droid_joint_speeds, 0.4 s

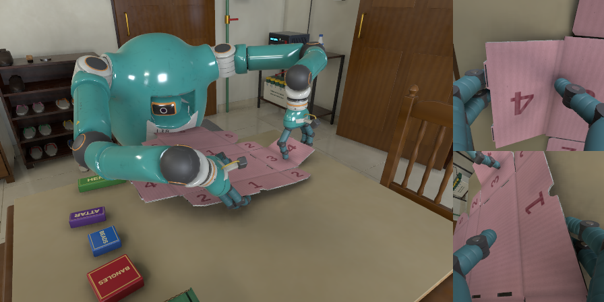R joints 93 35 -28 57 -76 97 -118, 590 -21 65, -33 73 -59, 79 -13 -60, 75, tips 0 -46 146, 12 47 147, -12 45 147. L joints 106 79 -69 112 -88 91 -30, 496 260 36, 1 8 -100, 4 -100 -8, 60, tips 0 39 145, 12 -38 146, -12 -38 147. Torso joints 317. Base. Camera 1112 -362 475, -76 46 -46, 51 86 0

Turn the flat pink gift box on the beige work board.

[0.00, 0.00, 0.00, 0.00, 0.00, 0.00, 0.00, 0.40, 0.000, 0.000, 0.000, 0.000, 0.000, 0.000, 0.000, 0.000, 0.000, 0.52, -0.64, -0.59, -0.16, -0.20, 0.71, 0.48, 0.53, 0.000, 0.000, 0.000, 0.000, 0.000, 0.000, 0.000, 0.000, 0.000, -0.003, 0.000, 0.000, 0.000]
